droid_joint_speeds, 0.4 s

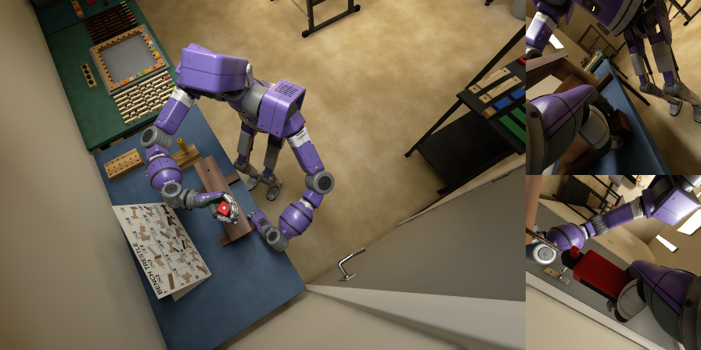R joints 97 8 -66 76 -35 46 23, 486 241 1220, 35 94 0, -93 35 3, 0, tips 16 40 120, 22 55 121, 5 47 121, -12 48 119. L joints 48 51 -35 80 105 -89 -116, 399 250 822, 9 -27 -96, 50 84 -20, 38, tips 12 -20 124, 19 -73 125, 2 -74 125, -15 -75 121. Torso joints 463. Base. Camera 578 470 2111, -29 -23 -93, -49 87 -6

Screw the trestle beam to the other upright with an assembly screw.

[0.09, 0.44, -0.02, 0.51, -0.05, -0.35, 0.33, 1.00, -0.008, -0.040, 0.026, 0.001, 0.020, 0.009, -0.002, 0.010, 0.005, 0.000, 0.008, 0.006, 0.00, 0.00, 0.00, 0.00, 0.00, 0.00, 0.00, 0.76, 0.000, 0.000, 0.000, 0.000, 0.000, 0.000, 0.000, 0.000, 0.000, 0.000, 0.000, 0.000, 0.000, 0.000, 0.000, 0.000]
